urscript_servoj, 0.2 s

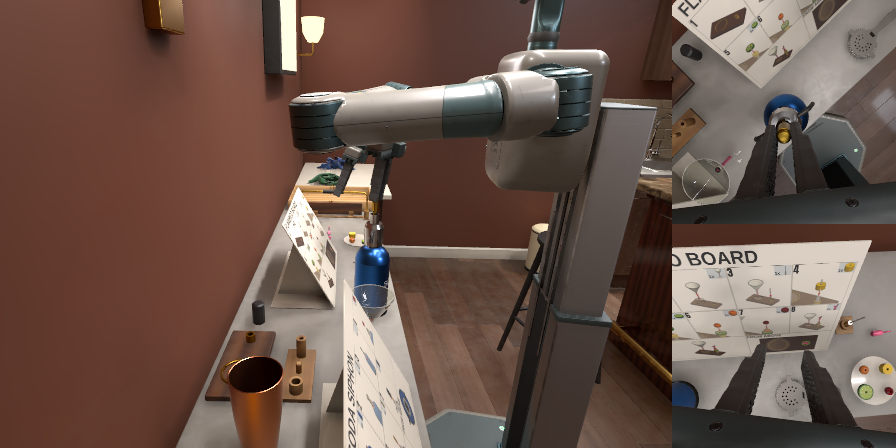R joints 79 54 -90 128 -121 82 78, 559 -258 291, 34 -1 -94, -4 -100 0, 43. L joints 84 16 -86 134 -103 96 90, 411 -5 352, 15 -7 -99, -43 -90 0, 17. Torso joints 923. Base. Camera 320 1069 652, 17 -93 -34, -98 -19 2
servoj([1.3726, 0.9446, -1.5776, 2.2275, -2.1085, 1.4264, 1.3608]) # right
rq_move(169) # right
servoj([1.4656, 0.2849, -1.4994, 2.3319, -1.7912, 1.6774, 1.5778]) # left
rq_move(222) # left
set_torso([0.923])
set_base([0.000, 0.000, 0.0000])

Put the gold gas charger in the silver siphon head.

servoj([1.3723, 0.9459, -1.5776, 2.2272, -2.1084, 1.4249, 1.3594]) # right
servoj([1.4398, 0.2854, -1.5239, 2.3313, -1.8324, 1.6705, 1.5760]) # left
rq_move(255) # left
